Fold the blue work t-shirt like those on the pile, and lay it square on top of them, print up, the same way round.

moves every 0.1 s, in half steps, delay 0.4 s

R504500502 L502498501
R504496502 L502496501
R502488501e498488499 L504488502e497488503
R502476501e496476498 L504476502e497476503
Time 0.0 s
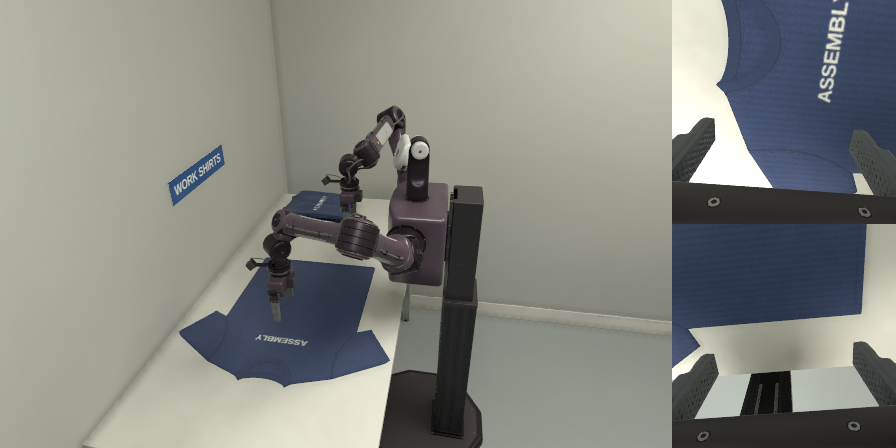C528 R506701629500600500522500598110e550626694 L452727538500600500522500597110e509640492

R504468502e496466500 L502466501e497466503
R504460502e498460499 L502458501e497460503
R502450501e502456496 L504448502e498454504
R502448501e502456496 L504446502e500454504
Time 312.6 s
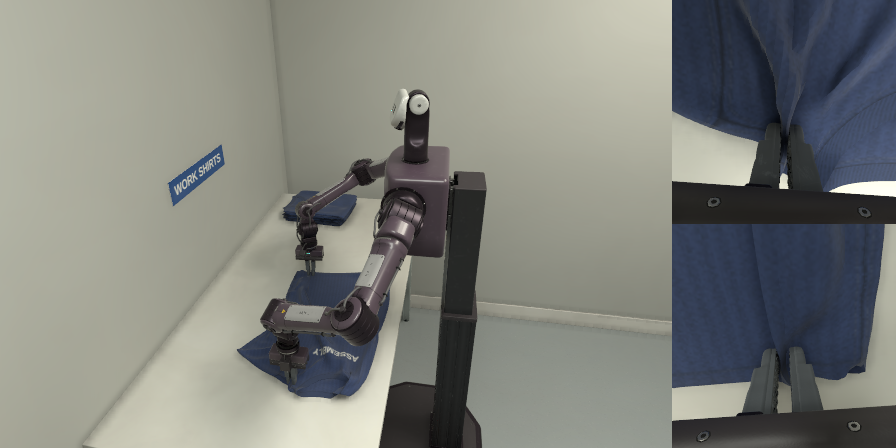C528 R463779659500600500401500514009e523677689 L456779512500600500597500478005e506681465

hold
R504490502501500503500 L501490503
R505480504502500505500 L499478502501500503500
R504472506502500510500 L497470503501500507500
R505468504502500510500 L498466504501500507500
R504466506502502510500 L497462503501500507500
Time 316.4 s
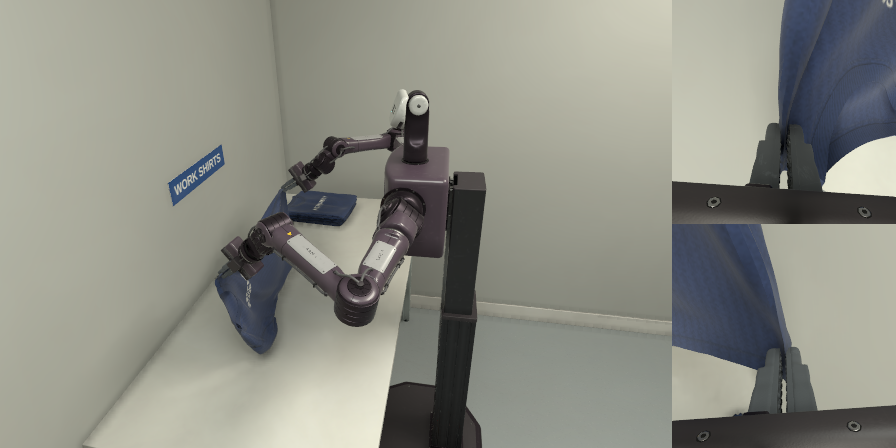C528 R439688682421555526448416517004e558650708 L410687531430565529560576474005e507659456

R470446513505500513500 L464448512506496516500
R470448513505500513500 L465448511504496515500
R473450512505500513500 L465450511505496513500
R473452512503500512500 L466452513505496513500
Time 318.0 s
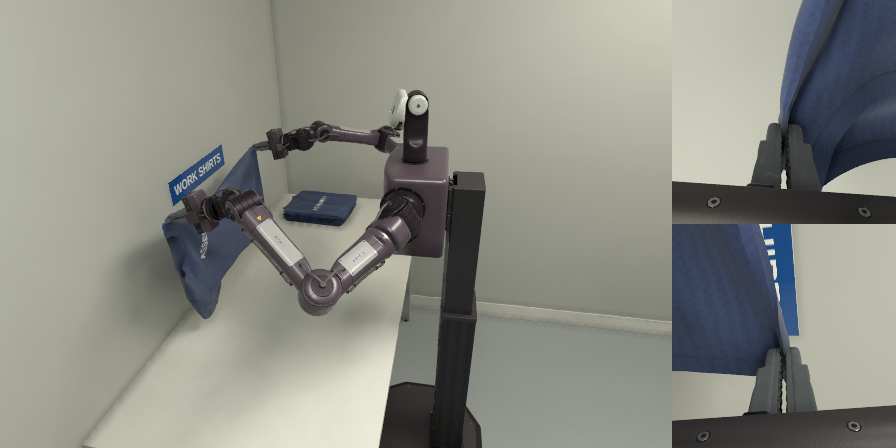C528 R412647693407520530481402506003e547650706 L378647542409530528528595491004e486665473

L502494501
hold
L503496497500500500500
L503498497
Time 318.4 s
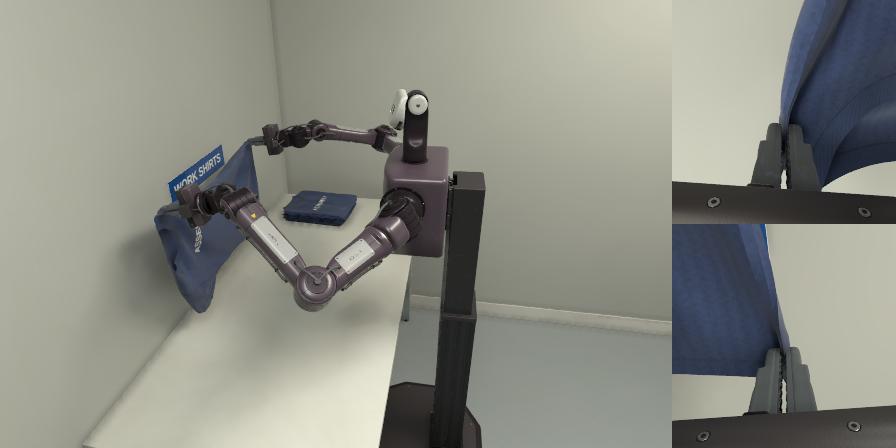C528 R408642695406514530486401504003e544649706 L373642544407525527524597493004e483665476

hold
hold
hold
hold
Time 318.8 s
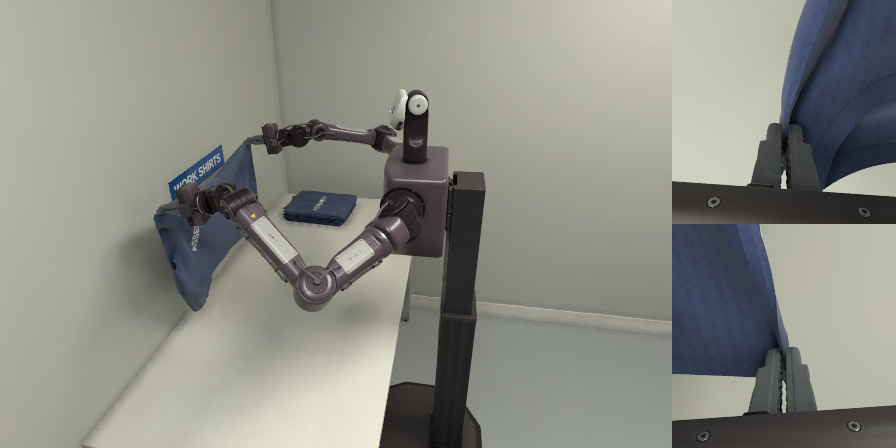C528 R408642695406514530487401504003e544649706 L373642544407524526523597493004e483665476

R505498498 L505496498
hold
hold
hold
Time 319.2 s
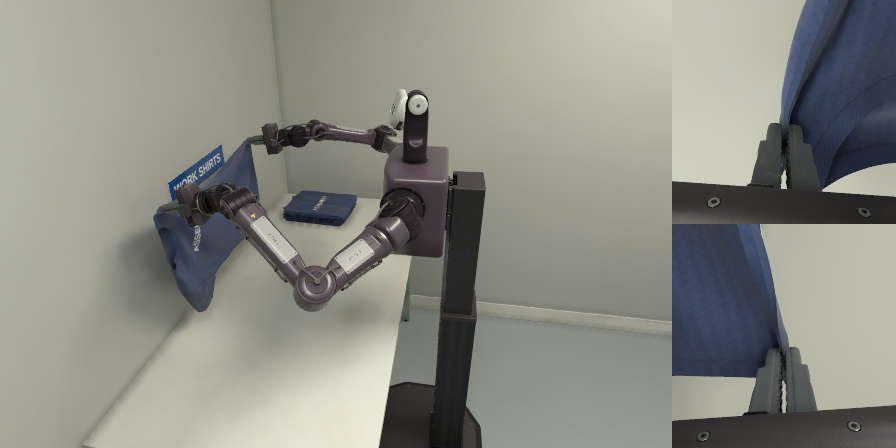C528 R408642695406514530487401504003e544649706 L373642544407524526523597493004e483665476

hold
hold
hold
hold
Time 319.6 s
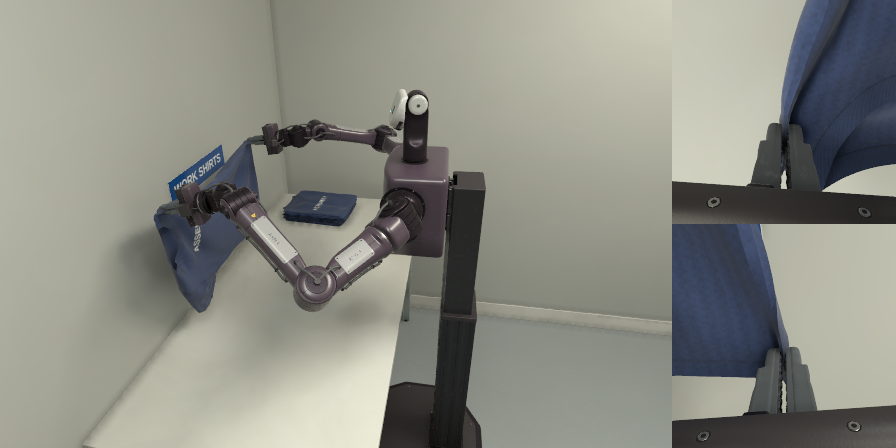C528 R408642694406514530487401504003e544649706 L373642544407524526523597493004e483665476

hold
hold
hold
hold
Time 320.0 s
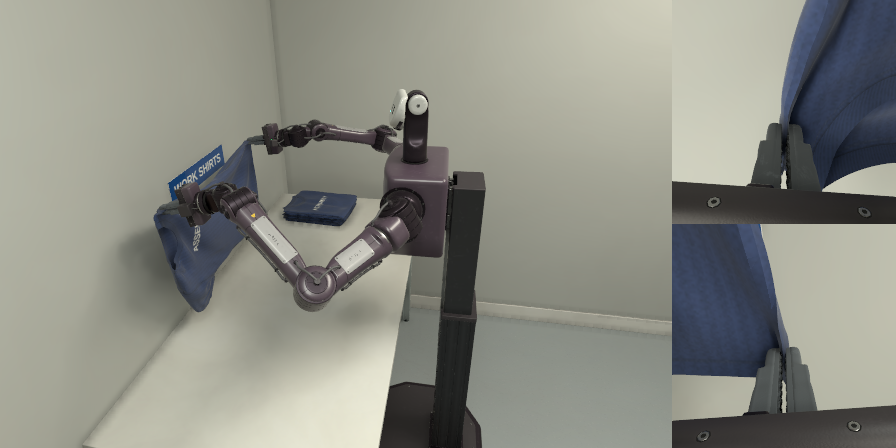C528 R408642695406514530487401505003e544649706 L373642544407524526523597493004e483665476

hold
hold
hold
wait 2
R503508499501500498500 L503508497500500500500
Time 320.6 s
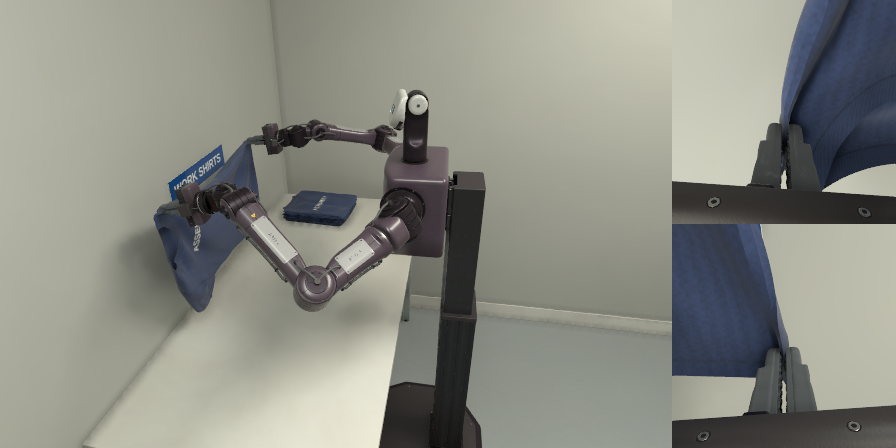C528 R408642695406514530487401505003e544649706 L373642544407524526523597493004e483665476

R504520500500500496500 L505520498
R505528498498500495500 L505528498501500498500
R507528499 L506528496499500497500
R509528500500500496500 L509528495499500497500
R511528500498500495500 L511528496499500497500
